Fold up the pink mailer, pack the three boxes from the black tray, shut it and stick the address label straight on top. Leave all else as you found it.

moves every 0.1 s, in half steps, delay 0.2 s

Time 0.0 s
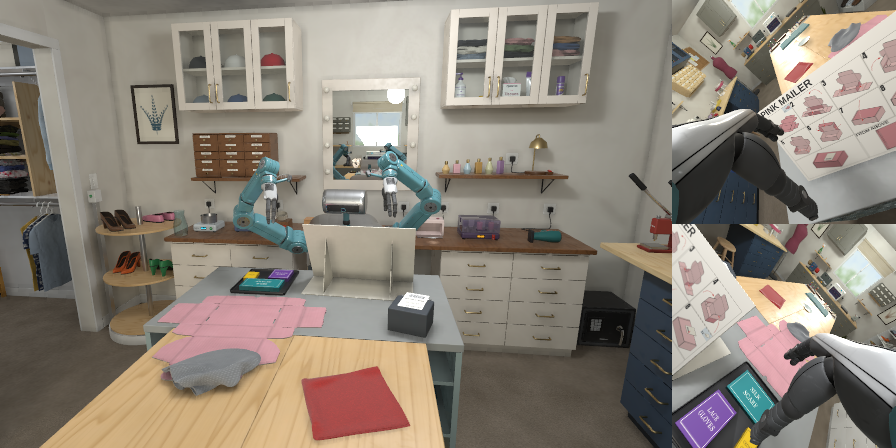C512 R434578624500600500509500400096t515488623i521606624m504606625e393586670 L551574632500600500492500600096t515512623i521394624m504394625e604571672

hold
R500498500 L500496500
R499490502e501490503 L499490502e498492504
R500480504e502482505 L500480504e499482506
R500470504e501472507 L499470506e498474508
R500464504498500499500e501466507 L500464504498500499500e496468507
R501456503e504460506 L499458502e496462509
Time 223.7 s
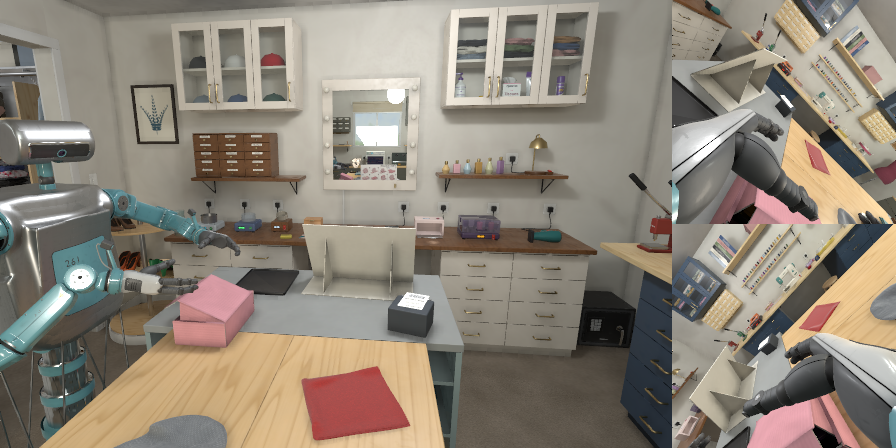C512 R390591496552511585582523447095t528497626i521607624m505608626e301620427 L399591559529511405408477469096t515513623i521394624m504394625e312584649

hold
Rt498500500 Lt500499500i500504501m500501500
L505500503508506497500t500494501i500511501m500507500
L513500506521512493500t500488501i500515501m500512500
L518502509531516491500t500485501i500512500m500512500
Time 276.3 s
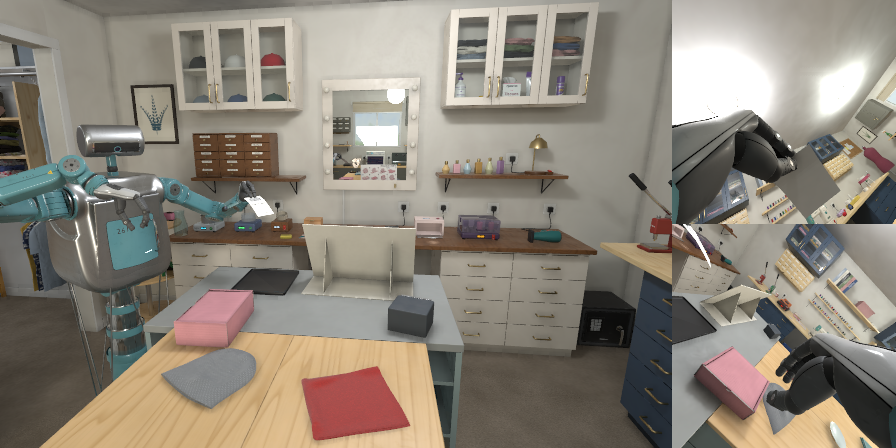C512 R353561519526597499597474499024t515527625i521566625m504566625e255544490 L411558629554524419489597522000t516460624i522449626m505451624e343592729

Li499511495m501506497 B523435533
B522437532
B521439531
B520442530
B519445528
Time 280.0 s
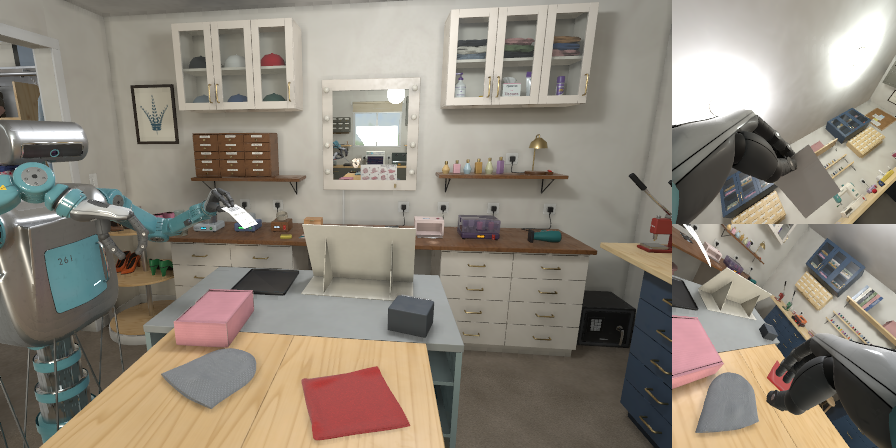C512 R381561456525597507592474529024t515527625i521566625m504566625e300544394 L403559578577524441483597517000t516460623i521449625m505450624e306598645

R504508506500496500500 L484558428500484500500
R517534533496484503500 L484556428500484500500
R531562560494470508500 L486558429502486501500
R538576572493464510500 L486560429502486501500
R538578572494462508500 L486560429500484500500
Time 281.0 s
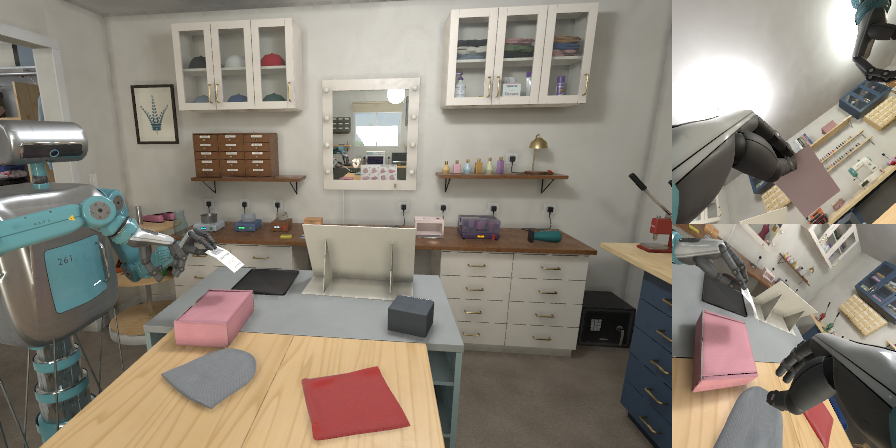C512 R393587480511599507574487566024t515527625i521566625m504566625e325550408 L396590540591524466479597512000t516460623i521449625m505450624e294628601

R536576571495464506500 L491564436501488498500e529500494
R537576574495462506500 L503572462e554494526
R534568568495466506500 L510580485501496503500e544494528
R520540541496480503500 L504576497502498510500e513496515
L494564499503500517500e486500502
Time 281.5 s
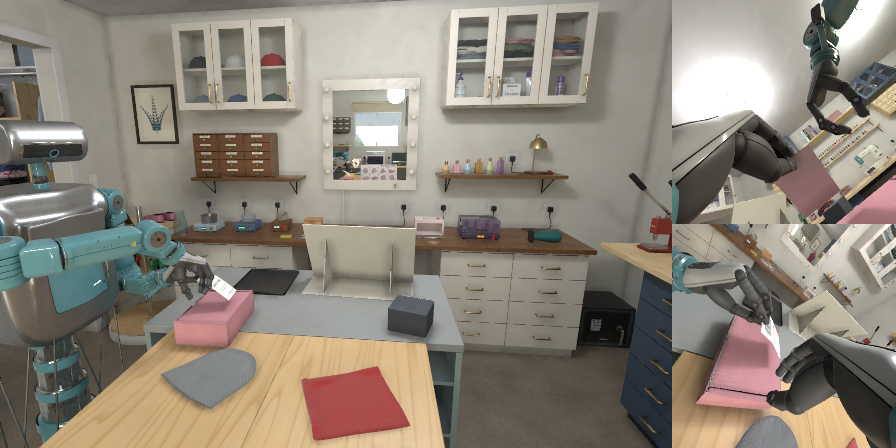C512 R402605498503600504550495586024t515527625i521566625m504566625e339558424 L394605526594524475477597509000t516460623i521449625m505450624e297629596

L487546498502502523500e469504491
L491530500502500523500
L496514503502500514500
L497504501502500505500
hold
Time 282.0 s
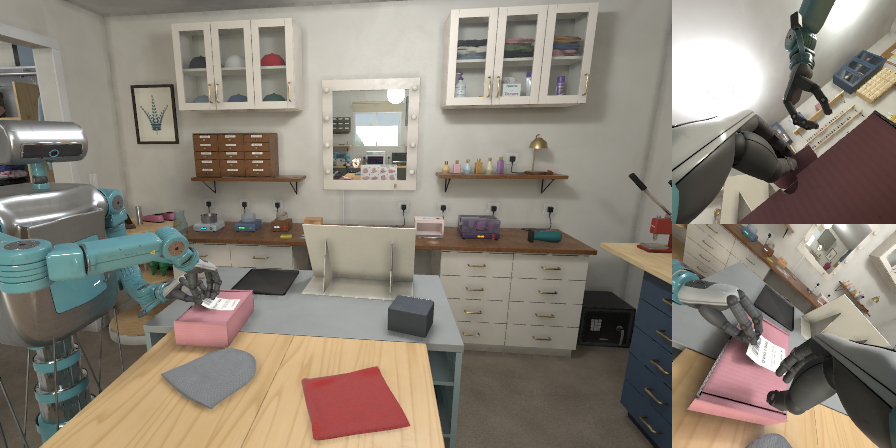C512 R404610503501600503542497591024t515527625i521566625m504566625e343561431 L393621526589539476462592510000t516460623i521449625m505450624e294629596

R499500502
hold
L500498500
R500500500 L499490502
L498486504500504500500
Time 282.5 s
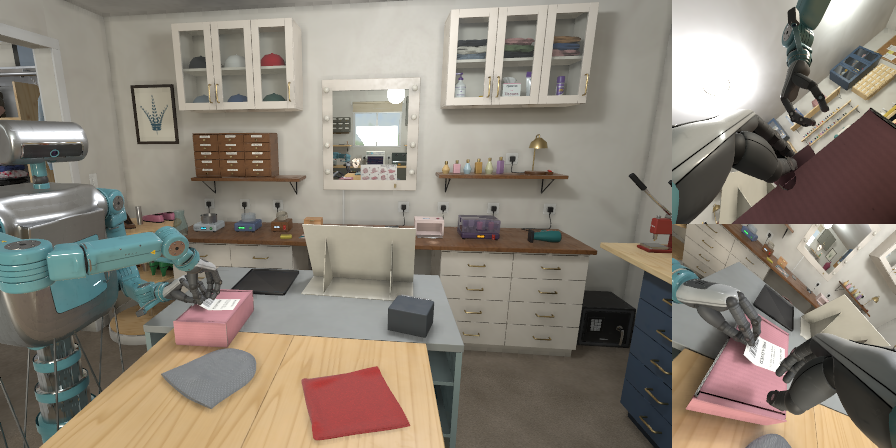C512 R404610503501600503542497590024t515527625i521566625m504566625e343561431 L393622526588541476461591511000t516460623i521449625m505450624e293629595

L495490506500508500500m500507497
L491498509500510500500
L492508507500508500500
L496514505500504500500
hold
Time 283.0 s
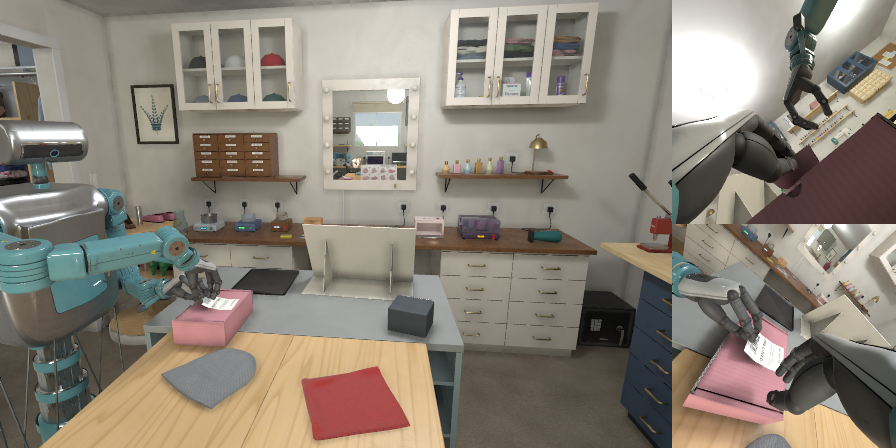C512 R404610503501600503542497590024t515527625i521566625m504566625e343561431 L392620527587541472461591513000t516460623i521449625m505451624e293629599

L500504500
hold
hold
R514514540500502500500
R529528581500504500500
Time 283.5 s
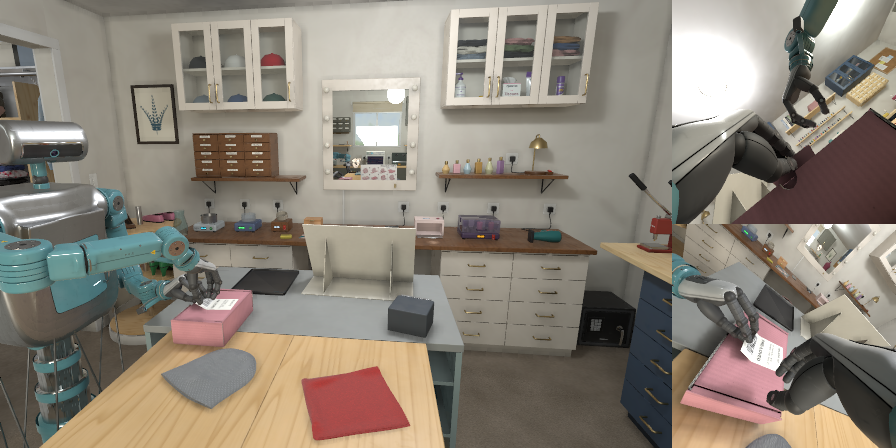C512 R404610503501600503542497590024t515527625i521566625m504566625e343561431 L391622527587541471462591513000t516460623i521449625m505451624e293629601

R536534600499506502500
R530534593500506500500
R520538563
R511542532499502497500
R505540512
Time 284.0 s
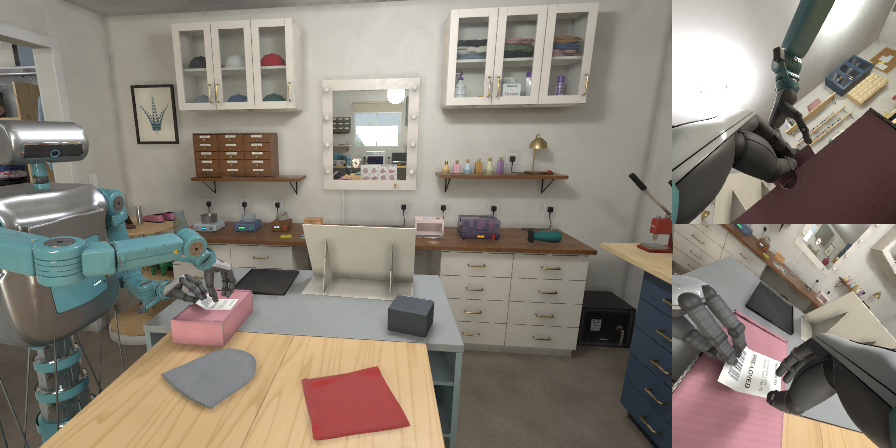C512 R411618523500600503546498589024t515527625i521566625m504566625e349566452 L391622527587541471462591513000t516460623i521449625m505451625e293629601

R503530504
R500518500e499502502
hold
Rm500501500
Lt501489496i499509496m500504497
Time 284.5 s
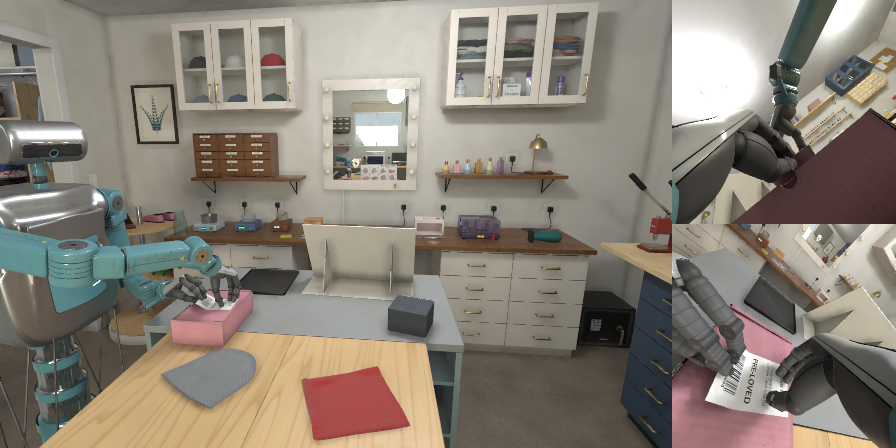C512 R412623526502600502546497589025t516526624i521566625m504566625e350568455 L391622527587541471462591513000t516460624i521449625m505451625e293628601

Rt499502500 L501496498t500496499i500503499m500502499
L503494499t500501500i500499500m500499500
Rm500501501 L503492499t500501500i500499500m500499500
L503492499t501499500
Rt499502500m500502501 L504494500t501499499i500499500m500499500
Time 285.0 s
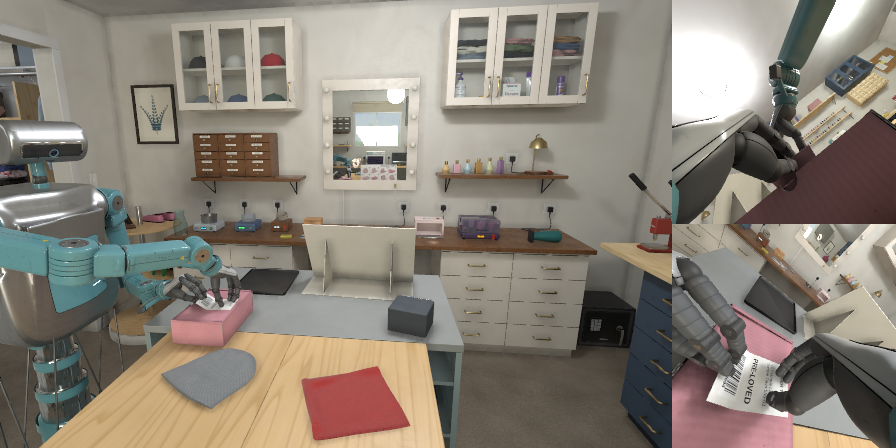C512 R412623526501600502546498589025t515526624i521566625m504566625e350567455 L391621527587541471462591513000t515462624i521449625m505450625e293629600

L504494500t501501499i500497500m500497500
R499520497t499503500 L503492499t501508499i500489500m500489500
L503492499t501503500i500495500m500494501
L504494500t501507500i500492500m500491501
L504496500t501511500i500490500m499489501
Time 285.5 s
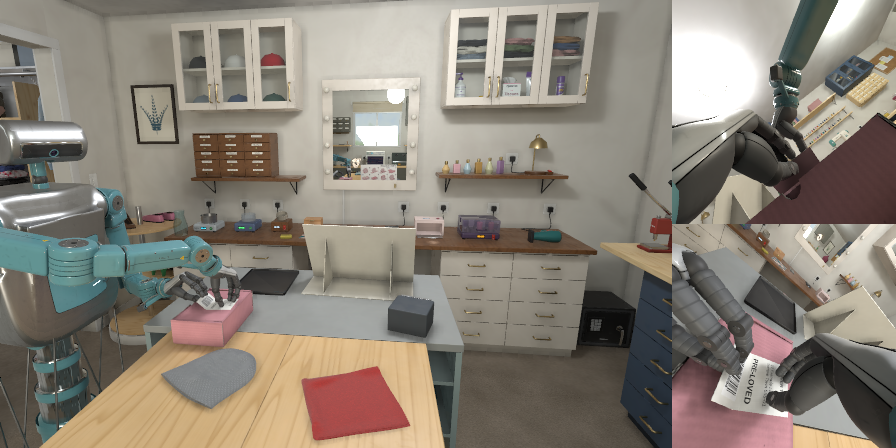C512 R412623526502600502546498589025t515526625i521566625m504566625e350567455 L392619527587540471462591513007t515467624i521445625m505446624e294629600

L503498499t501513499
Lt501511499
Rt499503499 L495502502
L484500505t500503500
L474500507t500501501
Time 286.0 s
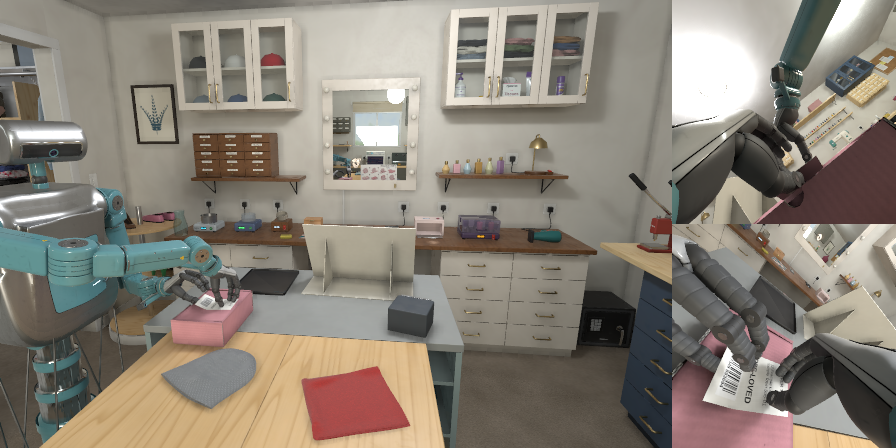C512 R412623526502600502546498589024t515527625i521566625m504566625e350567455 L392618527587540471462591513035t516482623i521432625m504431626e294629599

L470500507t499500501
Rt496502500 L470502507t500498500
R503518495 L470502507
Rt495500500 L474502507t500496500
Rt494499500 L483500512t500494500
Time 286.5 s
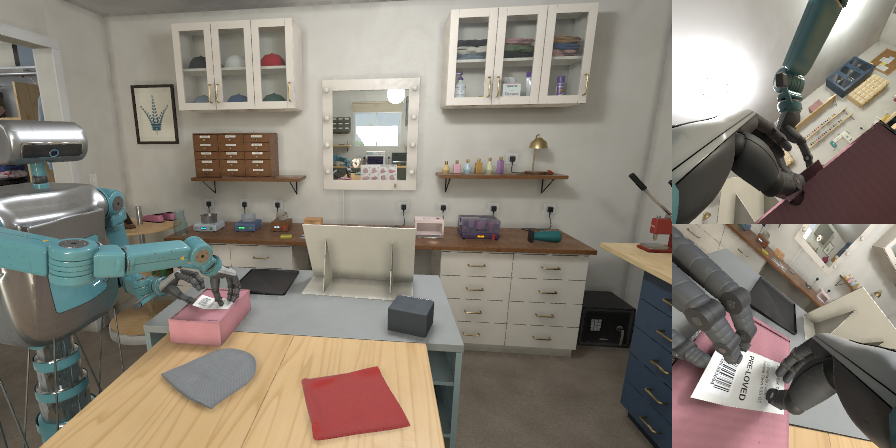C512 R411623526501600502546497589022t518529624i521566625m504566625e350568455 L387618528587540471462592513037t515483624i521431625m504431626e290628602

L496494545
Rt493499500 L511486581499500502500t500501500i500495500m500495500
Rt493498501 L528480596501500503500
Ri500500501 L540480595502500505500
Rt493497501 L550480589503498508500t500502500
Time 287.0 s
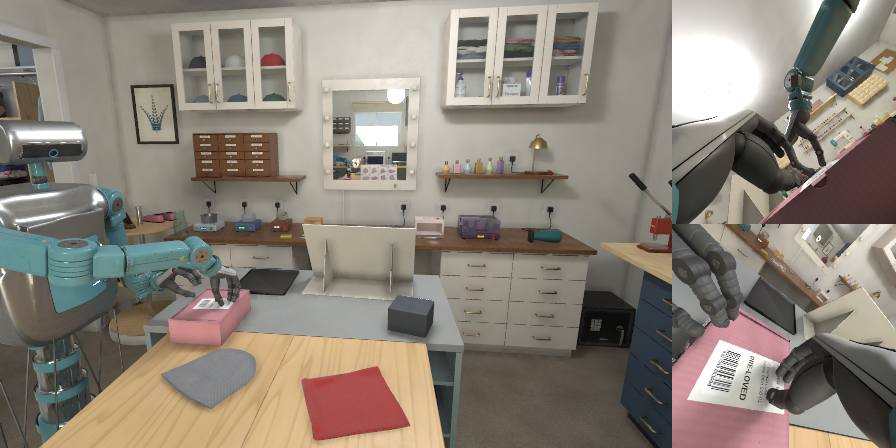C512 R412623526502600503546497589022t517530624i521566625m504566625e350568455 L383616538586541471461591513032t515477624i521430625m504430626e285625611

Rt492496500m500502501 L555482587503498508500e538458572
Rt492496500 L560480587503498508500
Rt492496500i500501499 L560482587504496511500
Rt494496501 L559480585504496511500
Rt494495501m500501501 L555482578505498509500
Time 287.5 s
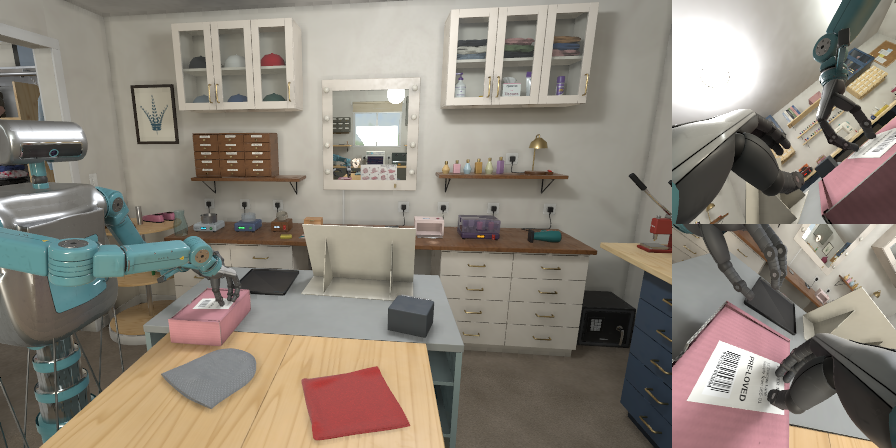C512 R412623526501600503546497589022t515529624i521565626m504567625e350568455 L396611563584547472456588515039t515481624i521426625m504426626e293615630

L535488551502498505500
hold
Rt495494500
hold
hold
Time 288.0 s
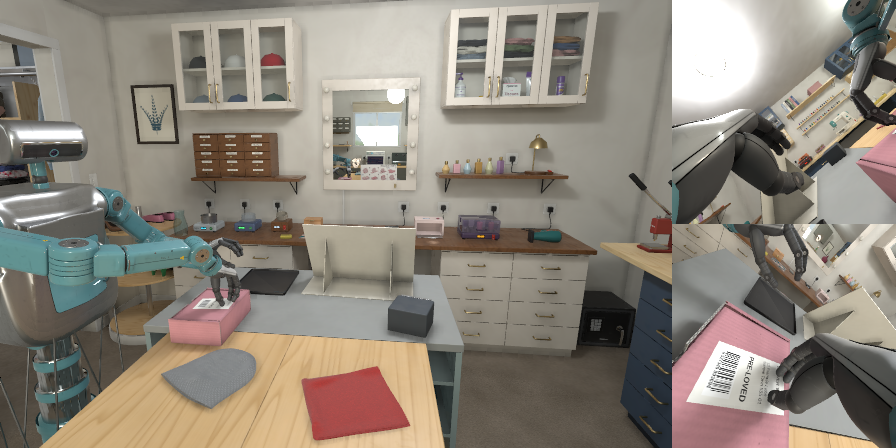C512 R412623527501600502547497588023t514529624i521567625m504566626e350567455 L406607578581553474450585516039t515481624i521426625m504426626e299604641

Rt495494501 L503502499
Rt496494501 L505504498
L505506498
Rt496493501m500502500
hold
hold
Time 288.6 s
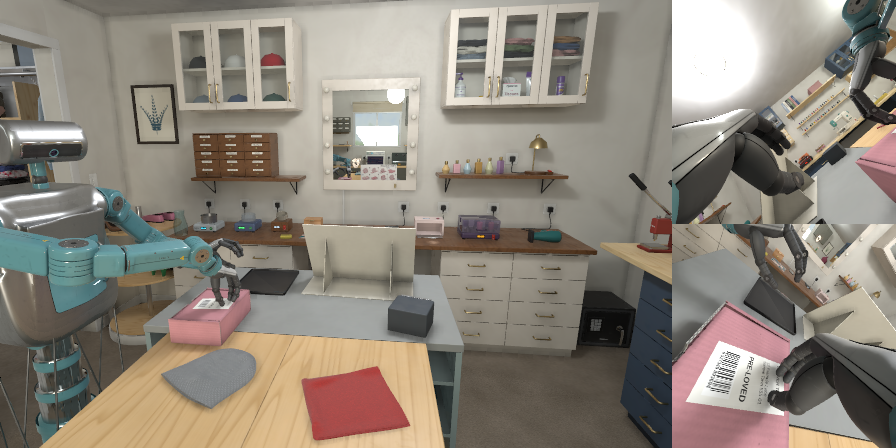C512 R412623527502600503546497589023t514528624i521567625m504566625e350568455 L406608578581553474450585516039t515481624i521426625m504426626e299605641

R476498499t496492501
R454482504t498496501
R446484509t503506499i500498500m500498500
R453502510502500501500t504514497i500495499m500496499
R472520506t503502500i500500501m500499500
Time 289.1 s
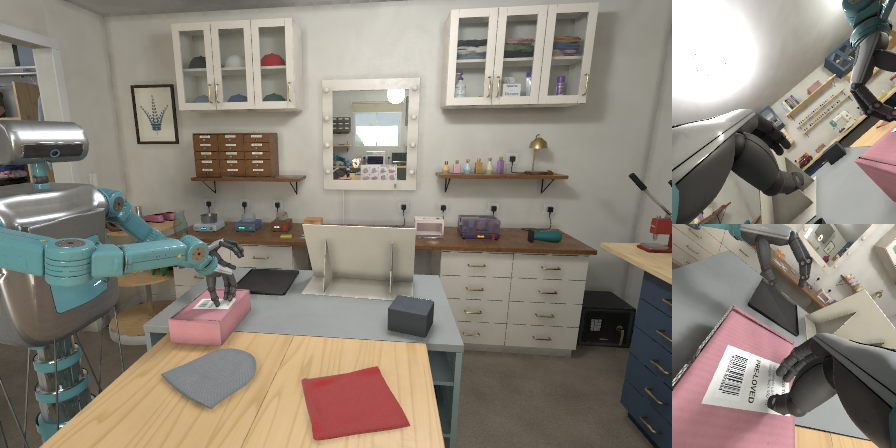C512 R407622527501600502546498589030t511523625i521567625m504568625e349566451 L406608578581553474450585516039t515481624i521426625m504426626e299605641

R492526503i500502501
R500518500
hold
Rt500496501
R496510498
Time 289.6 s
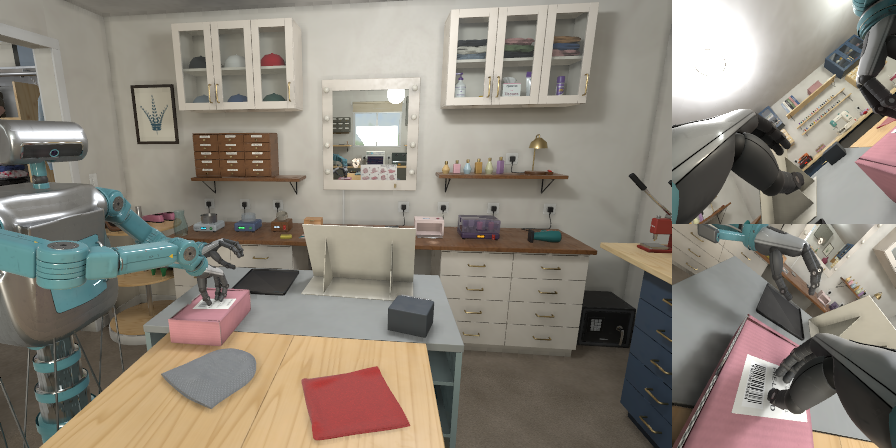C512 R401624528502600503546497588021t515530624i521566626m504566625e348567448 L406608578581553474450585516039t515481624i521426625m504426626e299605641

R477494502t500495501
R456478503e498474477
R455482505
R464504505t500501500
R480522504
